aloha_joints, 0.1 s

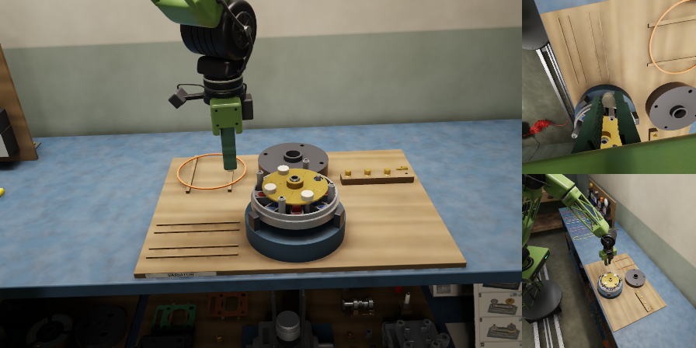R joints 0 29 109 0 42 -129, 772 -5 138, 0 0 -100, 78 62 0, 20. Torso joints 577. Base. Camera 218 -441 538, 71 48 -51, 54 -84 -4
[0.008, 0.499, 1.910, 0.005, 0.737, -2.257, 0.19, 0.577, 0.000, 0.000, 0.000]

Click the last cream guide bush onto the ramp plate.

[0.067, 0.516, 1.839, -0.001, 0.788, -2.312, 0.00, 0.577, 0.000, 0.000, 0.000]
